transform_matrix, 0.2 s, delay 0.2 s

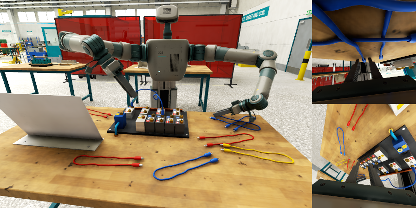R 596 -240 1097, 0 57 -82, -91 -34 -24, 34. L 374 293 877, -65 -53 -54, 63 -77 0, 34. Base. Camera 1325 -202 1327, -93 9 -36, 9 100 0
right matrix: 0.419 -0.908 0.000 0.596 -0.746 -0.344 0.570 -0.240 -0.518 -0.239 -0.822 1.097; gripper: 0.034
left matrix: 0.418 0.632 -0.652 0.374 0.342 -0.775 -0.532 0.293 -0.841 -0.001 -0.540 0.877; gripper: 0.034
base: 0.000 0.000 0.000

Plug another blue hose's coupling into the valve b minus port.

right matrix: 0.419 -0.908 0.000 0.595 -0.746 -0.344 0.570 -0.240 -0.518 -0.239 -0.821 1.097
left matrix: 0.419 0.637 -0.647 0.374 0.347 -0.771 -0.534 0.294 -0.839 -0.001 -0.544 0.877; gripper: 0.000
